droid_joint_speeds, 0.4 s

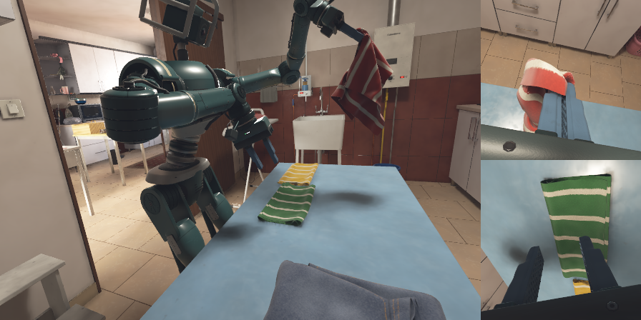R joints 75 53 -83 139 -120 80 -9, 365 -124 984, 36 21 -91, -92 -5 -38, 40. L joints 98 27 -54 89 51 -99 46, 598 151 1328, 79 0 -62, -1 -100 -1, 2. Torso joints 433. Base. Camera 574 -763 1172, -40 88 -25, 91 40 -8

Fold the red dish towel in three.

[0.04, -0.28, 0.20, -0.09, -0.22, 0.01, 0.54, 0.64, 0.00, 0.00, 0.00, 0.00, 0.00, 0.00, 0.00, 0.99, 0.000, 0.000, 0.000, 0.000]
